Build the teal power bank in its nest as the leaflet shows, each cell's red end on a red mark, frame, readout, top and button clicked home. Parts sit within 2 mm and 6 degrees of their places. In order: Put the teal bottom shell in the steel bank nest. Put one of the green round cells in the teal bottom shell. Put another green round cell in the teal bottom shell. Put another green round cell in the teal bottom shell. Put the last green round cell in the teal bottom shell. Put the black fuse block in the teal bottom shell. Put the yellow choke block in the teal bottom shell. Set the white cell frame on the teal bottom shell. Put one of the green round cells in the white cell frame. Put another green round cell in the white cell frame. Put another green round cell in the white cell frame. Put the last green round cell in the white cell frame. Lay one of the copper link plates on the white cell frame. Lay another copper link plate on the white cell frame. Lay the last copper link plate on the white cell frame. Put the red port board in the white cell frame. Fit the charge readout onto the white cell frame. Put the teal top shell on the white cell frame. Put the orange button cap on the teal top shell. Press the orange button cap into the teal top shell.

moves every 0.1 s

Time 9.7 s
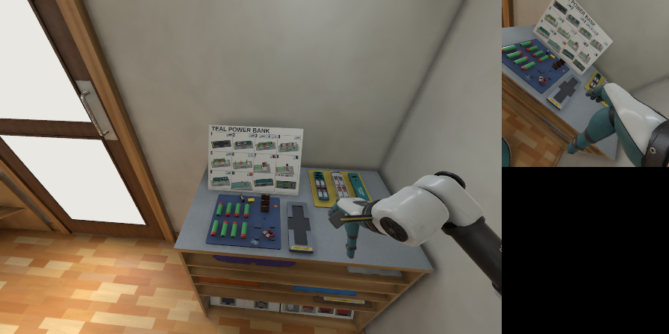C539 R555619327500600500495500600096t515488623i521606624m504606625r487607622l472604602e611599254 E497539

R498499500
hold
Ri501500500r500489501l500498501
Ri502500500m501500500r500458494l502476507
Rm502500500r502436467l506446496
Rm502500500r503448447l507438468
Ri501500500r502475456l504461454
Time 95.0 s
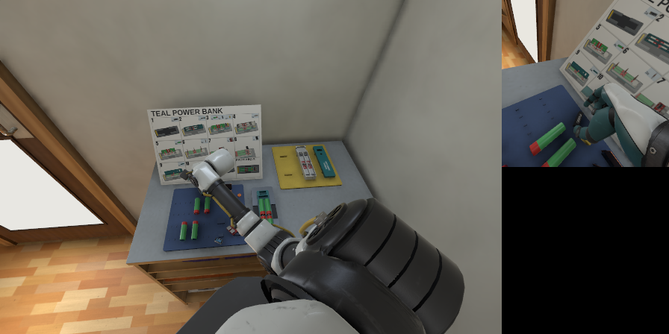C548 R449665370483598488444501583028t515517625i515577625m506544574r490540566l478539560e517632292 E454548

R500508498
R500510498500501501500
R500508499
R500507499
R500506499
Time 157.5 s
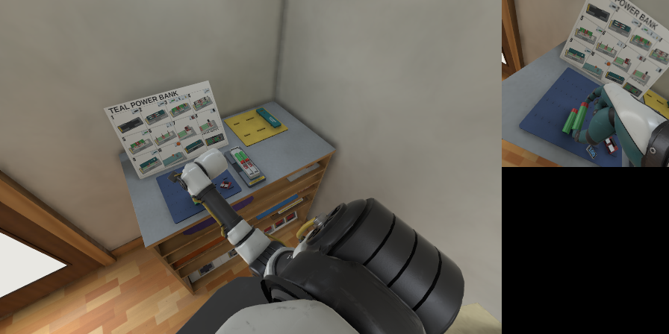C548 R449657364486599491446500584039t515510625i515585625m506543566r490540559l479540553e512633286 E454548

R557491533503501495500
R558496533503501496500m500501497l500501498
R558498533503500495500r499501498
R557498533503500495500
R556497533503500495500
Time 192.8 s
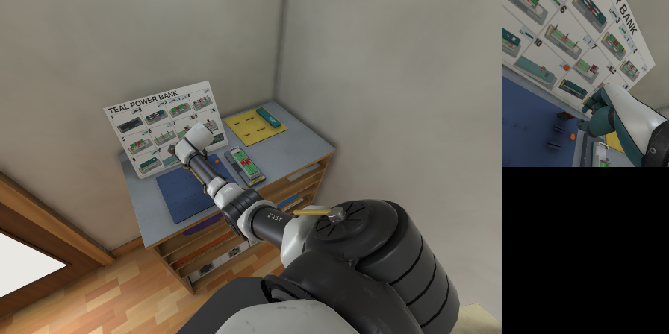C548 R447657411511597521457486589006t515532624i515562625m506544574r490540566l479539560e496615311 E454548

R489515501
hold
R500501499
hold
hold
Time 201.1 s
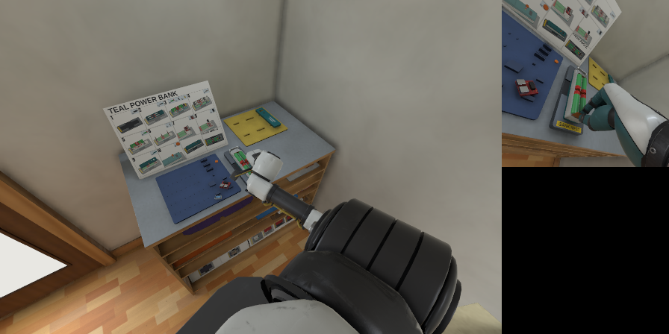C548 R501661385507598520466484593000t514542624i517552626m506546563r490543556l478541551e561622294 E454548

hold
hold
hold
R498499499
hold
hold
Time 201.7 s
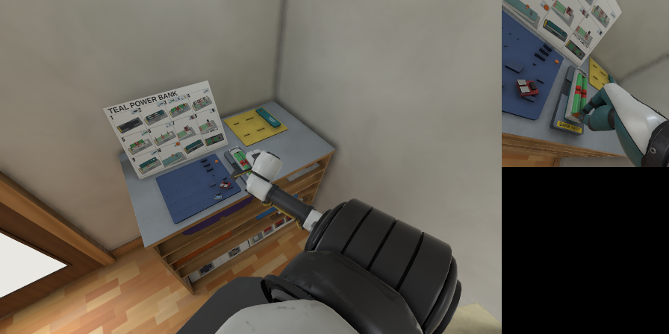C548 R501661385507598520466484593000t514542624i517552626m506546563r490543556l478541551e561623294 E454548

hold
Rt505515494i503485494
Rt500501500i500499500
Rt500498500i499502500
Rt499495500i497503500
Rt500490499i498509499m500499503r500499502l500499501
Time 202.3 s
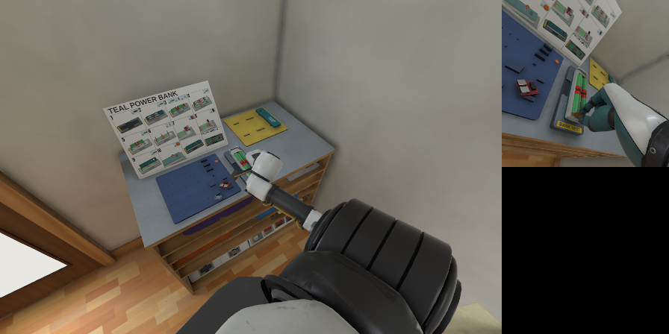C548 R501661385507598520466484593000t514540625i517554626m506546563r490543556l478541551e561623294 E454548

Rt501490499i498510498m500497504r500498504l500499504
Rt501494500i499507499m500498508r500499503l500499503
Ri499502500m500500504r500499506l501499506
R498493499500501500500i500499501m500500503
R496482498499503499500t500501500m500500502r500499505
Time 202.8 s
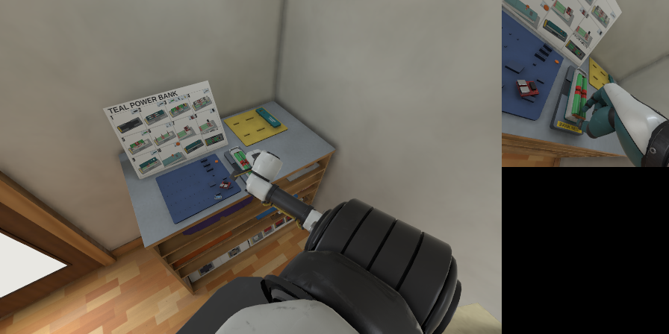C548 R501661385507598520466484593007t515531624i515563625m506544569r490541563l479539557e561623294 E454548

R491478495498508498500m500500502r500500502l500500502
R485483492497515496500m500500502r500500502
R481492489496518495500m500500502r500500501
R481498490496517495500m500500502
R487501492497513497500m500500502
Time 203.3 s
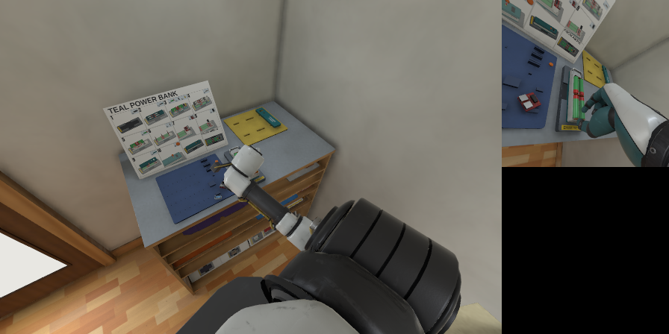C548 R495654381516598512487490599006t515532624i516562626m506543572r490540566l478539559e541630293 E454548

Rm500501502
R499499498499502499500
hold
hold
hold
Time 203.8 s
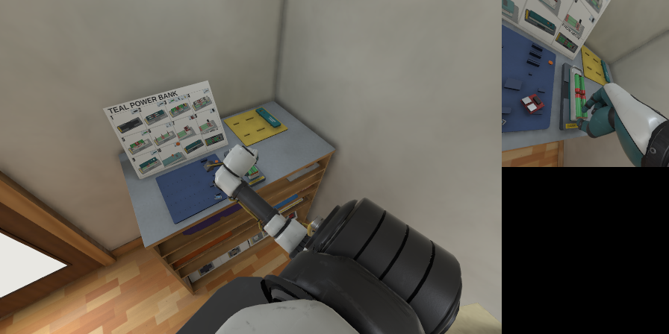C548 R494655380518598509493492599006t515532624i516562626m506544574r490540566l478539559e536631292 E454548

hold
hold
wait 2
Rt500499500i500502500
Rt500490502i499513502
Rt500474503i499529502
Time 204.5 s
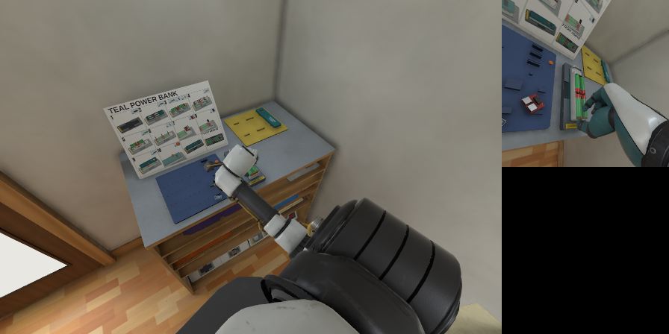C548 R494655380518598509493492599015t515527625i515569627m506544574r490540566l478539559e536631292 E454548

Rt500463500i499538499
Rt500466497i500531496
Ri501517496
Rt500490497
hold
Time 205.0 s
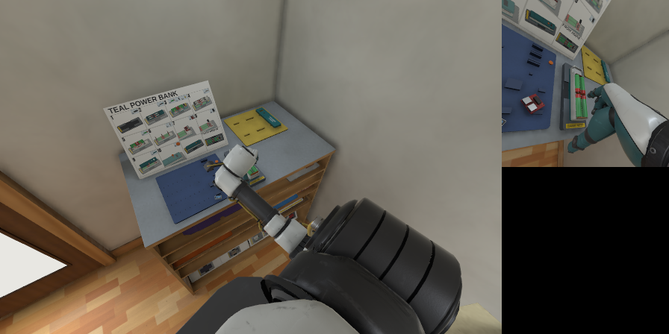C548 R494655380518598509493492599071t515489623i515605624m506544574r490540566l478539559e536631292 E454548

hold
B503503498
B511511491
B523522482
B533531475
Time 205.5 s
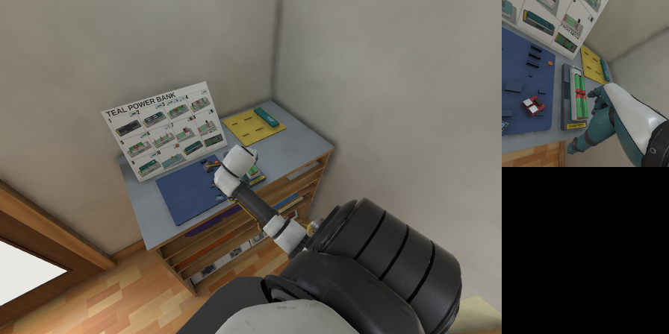C548 R492655380518598510493492599072t515488623i515606624m506544574r490540566l478539559e534631292 E454548

R493499499 B538536472
B537536472
B531531476
B521521484
B509509493
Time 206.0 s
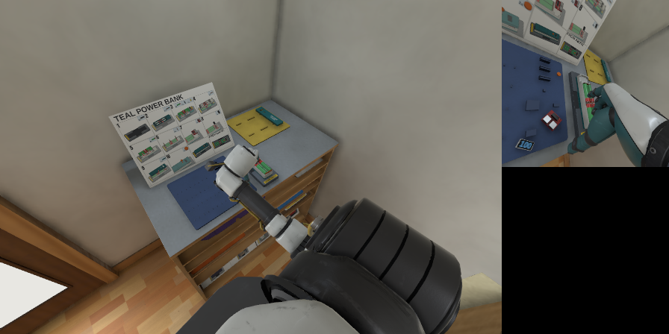C548 R496655380519598509493492599072t515488623i515606624m506544574r490540566l478539559e540631292 E454548

hold
hold
hold
hold
hold
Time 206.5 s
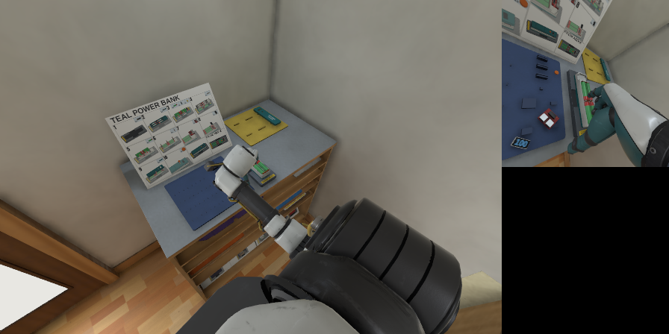C548 R493655380518598510493492599072t515488623i515606624m506544574r490540566l478539559e536631292 E454548

hold
hold
R501499500
hold
hold
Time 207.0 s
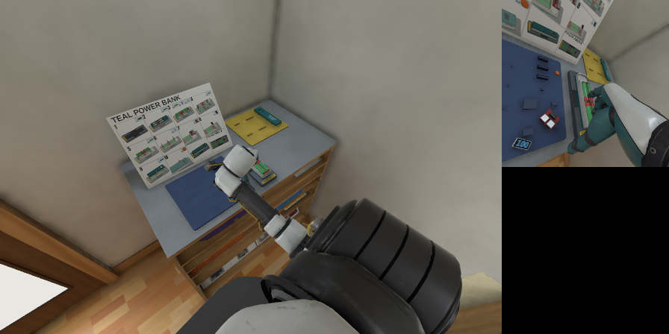C548 R494655380518598509493492599072t515488623i515606624m506544574r490540566l478539559e536631292 E454548

R495497496499505499500t500511502i500495502
R490496493497511498500t500516501i500489502
R486500491496516497500t500516498i500489501
R485508490495518497500t500512493i500488497
R488521491496515498500t501512485i500490491
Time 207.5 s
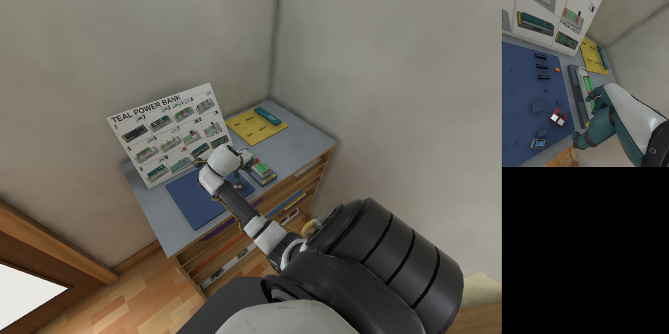C548 R489657376522597499515498599045t515507620i515590624m506544574r490540566l478539559e523632291 E454548

R492530494497510499500t501510485i501486482
R496531496498505499500t501507490i501489485
R499523498t500505495i500496492
R499513499i500497498
R500504499t500503499i500496499
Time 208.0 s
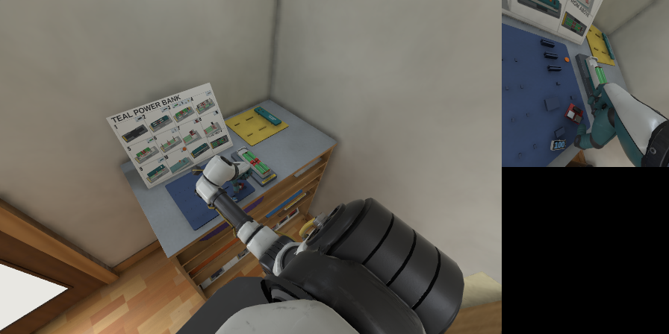C548 R488669375523597495521500598027t516518607i516577608m506544574r490540566l478539559e518633289 E454548

Rt500505499i501492498m500499498r500500498l501500499
Rt500502500i500498500m500499500r500499500l501500500
Rt500499500i500501501r500500501
Rm500500501
Ri500502500
hold
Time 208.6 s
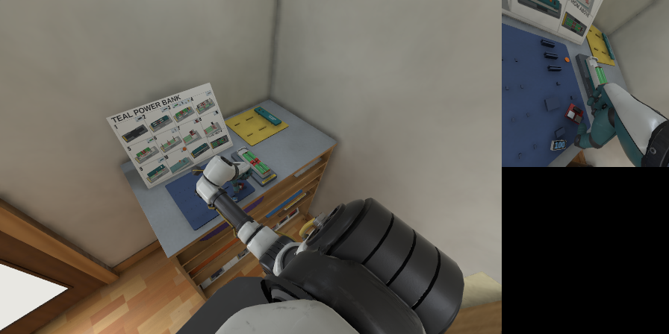C548 R488669375523597495521500598025t516519606i516575608m506543574r490540566l479539559e518633289 E454548

hold
R500504499500501500500
R500509499
R500511499
R500510499
R500508499
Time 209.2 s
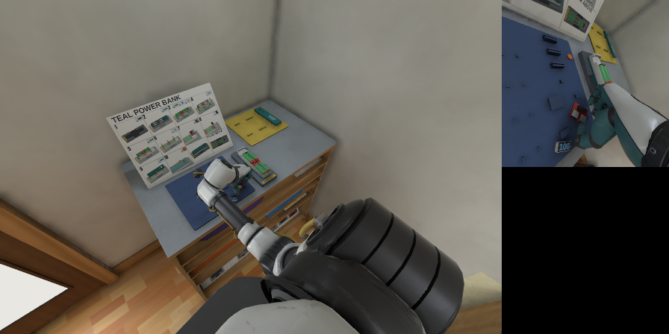C548 R488673375523597495522500598025t516519606i516575607m506543574r490540566l479539559e518633288 E454548

R500507499
R500503499500500501500
hold
hold
hold
Rt500505500i500495500
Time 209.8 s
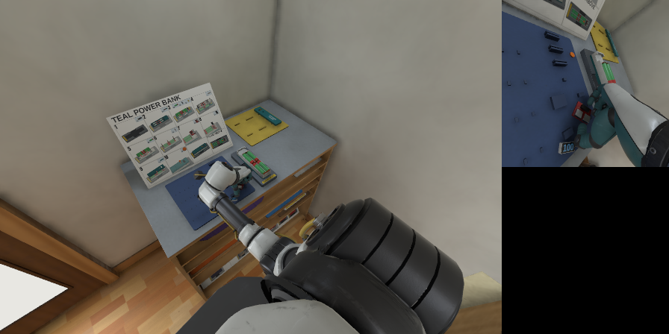C548 R488675375522597495522500598025t516519606i516575608m506543574r490540566l479539559e518633288 E454548

hold
hold
R500497499500501500500i501495500
R497489500500503501500i501495500
R493480502501506502500t501502500i501495500
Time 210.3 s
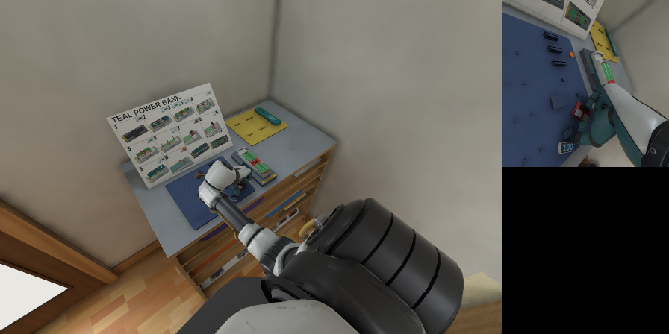C548 R488674375522597494523500597017t516524607i517568608m506543574r490540566l479539559e518633289 E454548

R485480504501512503500t500499500i500499500
R477486506502518505500t501504498i501495498m500500498r500500498l500500499
R469493509503525507500t501508498i501492497m500500497r500500497l500500497
R464497510504529508500t501504500i500496500m500500501r499500500l500499500
R463498511505531508500t500503501i500497502m500500502r500500501
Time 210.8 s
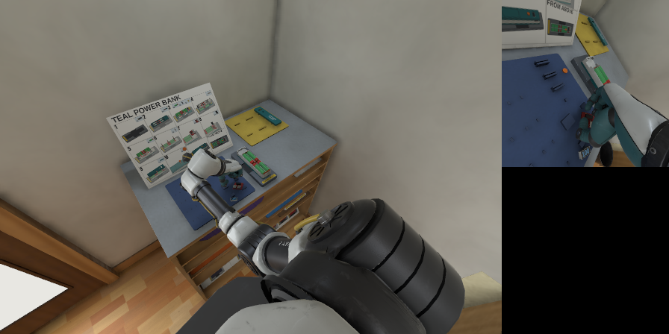C548 R475669379510599493554501584007t518530605i518560606m506543572r490540564l479539558e503627295 E454548

R464500510506530508500t500501501i500498502r500500502l500500502
R468504508506527507500t500503501i500496501
R475510506505522505500t500504500i500495500
R484516503503514503500t500504500i501495500
R492518501502507502500t500504500i501495500
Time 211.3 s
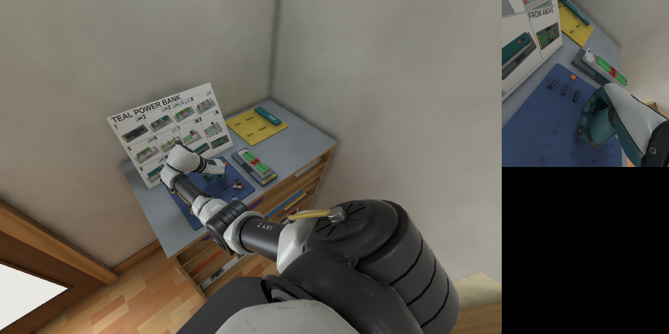C548 R461673383499600499583502555001t518534606i519555608m507543574r490540566l479539560e487615304 E454548

R497512499t500503500i501495500
Rt500503500
R500498499t500503500
Rt500503500
Rt500505500
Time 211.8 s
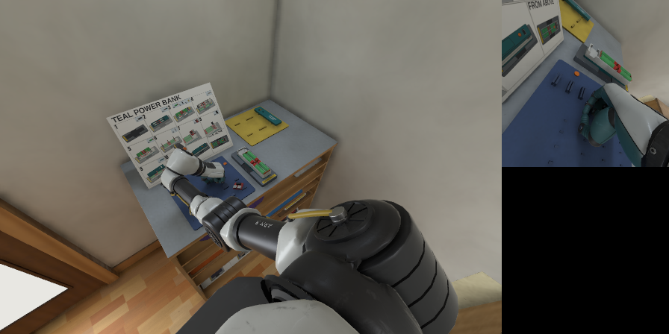C548 R460677384498600500584502554000t518538607i520551608m507543574r490540566l479539560e485614304 E454548

R502493499500498499500t500491499i498515499
R506483498499495499500t499481500i497522499
R514478495498489498500t499482500i497521499
R522481492497482496500t499487501
R530488489496475493500t499495500
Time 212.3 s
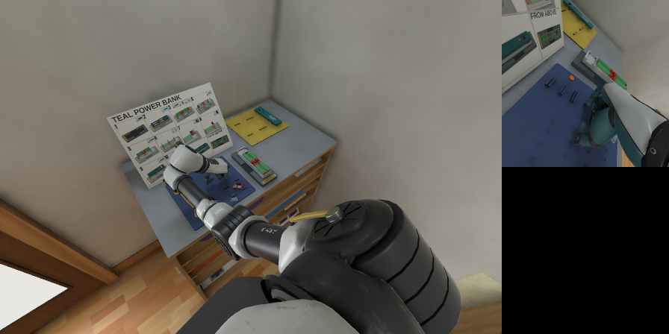C548 R465671382501600498576501565023t517521607i516573607m506543575r490540566l479539560e492620300 E454548

R535493487495470492500
R538497486496469491500
R536499487497470492500
R529500489498475493500
R521501492499481494500
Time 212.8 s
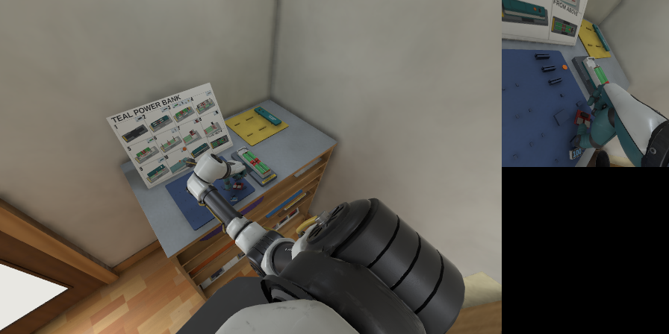C548 R482669377516599496536498593025t516519607i516575607m506543575r490540566l479539560e512631290 E454548

R512501495499489496500
R505500497500495498500
hold
R500498499500500500500
R499498499
